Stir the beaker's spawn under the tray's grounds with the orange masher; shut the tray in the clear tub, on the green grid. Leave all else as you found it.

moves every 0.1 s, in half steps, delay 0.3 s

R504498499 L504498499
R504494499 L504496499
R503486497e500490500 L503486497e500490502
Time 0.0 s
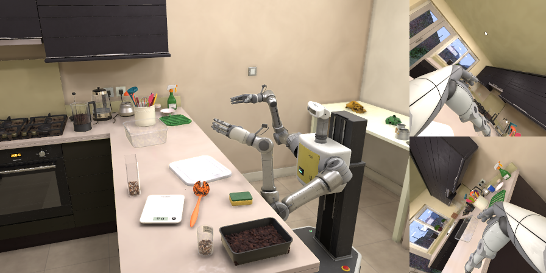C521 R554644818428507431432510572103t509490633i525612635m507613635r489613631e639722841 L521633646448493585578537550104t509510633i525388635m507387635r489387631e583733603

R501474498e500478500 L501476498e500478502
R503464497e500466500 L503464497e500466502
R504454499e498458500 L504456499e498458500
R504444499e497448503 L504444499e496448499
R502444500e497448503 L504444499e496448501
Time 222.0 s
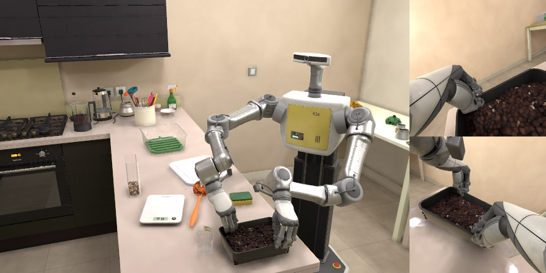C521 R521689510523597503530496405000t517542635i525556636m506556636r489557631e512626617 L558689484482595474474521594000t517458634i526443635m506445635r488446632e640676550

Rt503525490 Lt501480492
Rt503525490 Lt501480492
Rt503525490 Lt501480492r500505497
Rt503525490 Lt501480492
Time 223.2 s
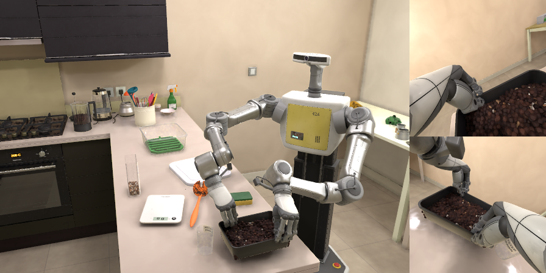C521 R521680509523597504530496405000t517542635i525555636m506556636r489557631e511622618 L558680483482595474474521594000t517458634i526443635m506445635r488446631e639673548

R503398503t503525490e516452490 L503400503t500480492
R503422503t503525490e518468488 L503420503t500480492m500505498
R503448503t503525490e517482486 L502448501t500480492i497511495
R503472503t503525490e513494487 L500472502t500480492
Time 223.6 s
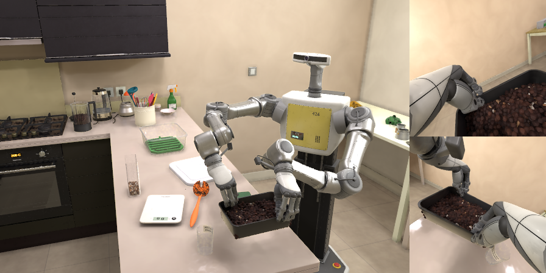C521 R521659510523597503530496405000t517542635i525555636m506556636r489557631e511611619 L558659484482595474474521594000t517458634i526443635m506445635r488446631e635663544

Rt503525490e511500485 Lt499480492
Rt503525490 Lt499480492
Rt503525490 Lt499480492
Rt503525490 Lt499480492
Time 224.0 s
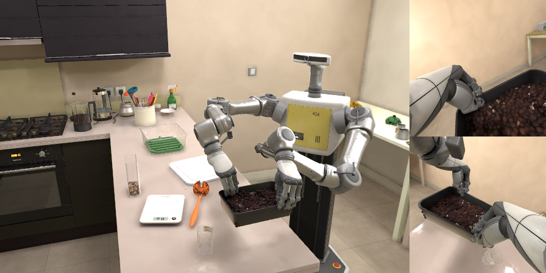C521 R521651510523597504530496405000t517542635i525555636m506556636r489557631e512605619 L558650484482595474474520594000t517458634i525443635m506445636r488446631e632656542

Rt503525490 Lt499480492
R505494503t503525490 L503496503t499480492
Rt503525490 Lt499480492r501505497
Rt503525490 Lt499481492
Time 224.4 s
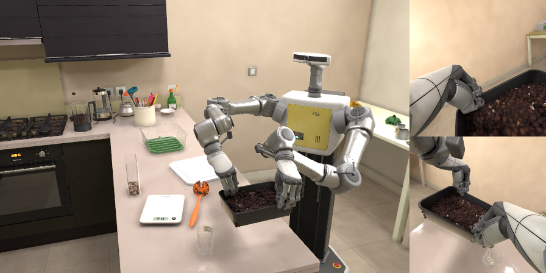C521 R521651510523597504530496405000t517542635i525555636m506556636r489557631e512605619 L558650484482595474474521594000t517458634i525443635m506445636r488446631e632656542

Rt503525490 Lt498481492
Rt503525490 Lt498481492
Rt503525490 Lt498481492r500504498
Rt503525490 Lt498481492 B500499499
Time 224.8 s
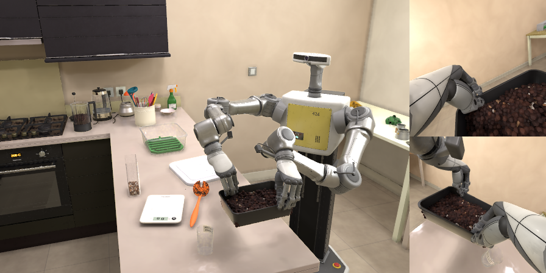C521 R521651510523597504530496405000t517542635i525555636m506556636r489557631e512605619 L558650484482595474474521594000t517458634i525443635m506445636r489446631e632656542

Rt503525490 Lt498481493 B496494491
R503496505t503525490 Lt498481493 B488483477
Rt503525490 Lt498481493 B478470460
Rt503525490 Lt498481492 B470460445
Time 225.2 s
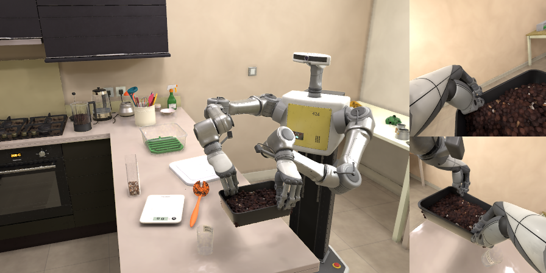C521 R521651510523597504530496405000t517542635i525555636m506556636r489557631e512605619 L558650484482595474474520594000t517458634i525443635m506445636r489446631e632656542

Rt503525490 Lt498481492 B465453435
Rt503525490 Lt497481492 B462450430
Rt503525490 Lt497481493 B463451432
R511496495500500500500t503525490 Lt497481493r500505497 B466456437
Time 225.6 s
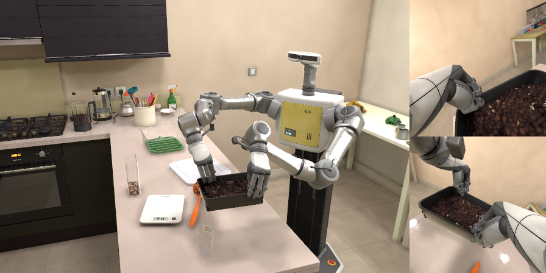C521 R497651541523597501518497402000t517542635i525556636m506556636r489557631e502605645 L531650510479595477486520597000t517458634i525443635m506445636r489446631e615656556

R511496493t503525490 Lt497481493 B472463447
Rt503525490 Lt497481492 B480472461
Rt503525490 Lt497481492r501504498 B489485479
Rt503525490 Lt497481493i498510496 B496491488
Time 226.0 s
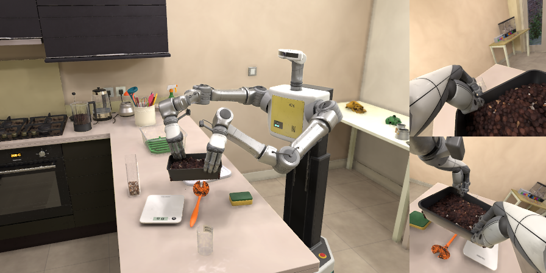C521 R468650595523597496499496400000t517542635i525555636m506556636r489557631e493605695 L496650558475595481504521598000t517458634i525443635m506445636r488446631e587656586

Rt503525490 Lt497481493 B496486483
Rt503525490 Lt497481493 B493471467
Rt503525490 Lt497481492 B488457451
Rt503525490 Lt496481492 B485446439
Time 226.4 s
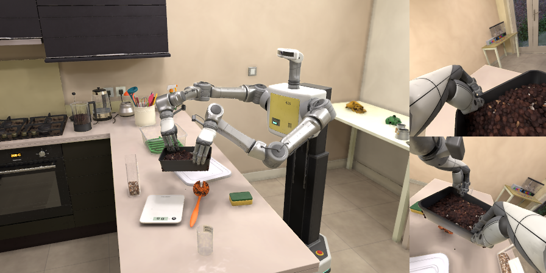C521 R461651612523597495493496400000t517542635i525555636m506556636r489557631e493605715 L487650573474595483510521597000t517458634i525443635m506445636r489446631e577656600

Rt503525490 Lt496481492 B483440433
Rt503525490 L505494505498500500500t496482493 B482439431
Rt503525490 Lt496482493 B483444434
Rt503525490 Lt496482493 B486452443
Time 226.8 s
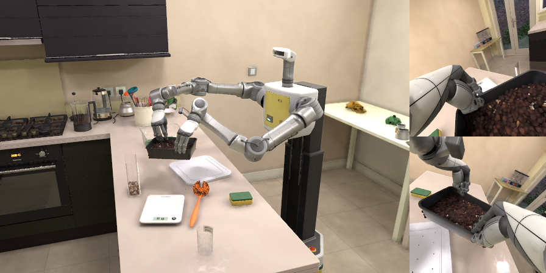C521 R441651656522597491479496402000t517542635i525555636m506556636r489557631e488605749 L461650615472595487524521595000t517458634i525443635m506445636r489445631e558656624

Rt503525490 Lt496482493 B489463456
Rt503525490 Lt496482493 B493476472
Rt503525490 Lt496482493
Rt503525490 Lt496482493
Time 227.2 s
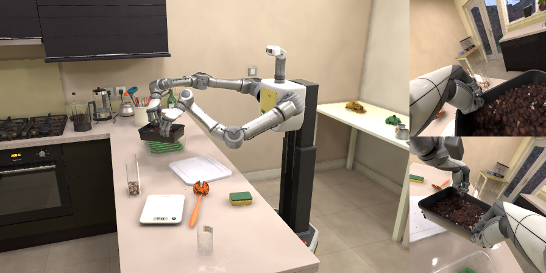C521 R428650712520597487462496408000t517542635i525555636m506556636r489557631e490605797 L440650668470595491540521589000t517458634i525443635m506445636r489446631e536656661

Rt503525490 Lt496482493
Rt503525490 Lt496482493
Rt503525490 Lt496482493
Rt503525490 Lt495482493
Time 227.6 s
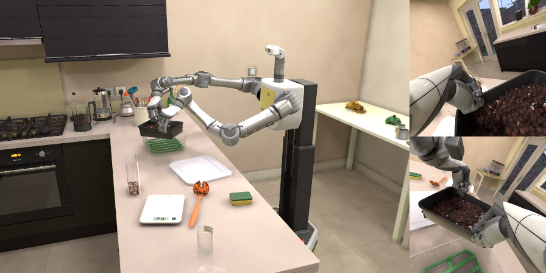C521 R426651722520597487459496409000t517542635i525555636m506556636r489557631e492605809 L437650678469595493543521588000t517458634i525443635m506445636r489446631e531656672

Rt503525490 Lt495482493
Rt503525490 Lt495482493
Rt503525490 Lt495482493
Rt503525490 Lt495482493
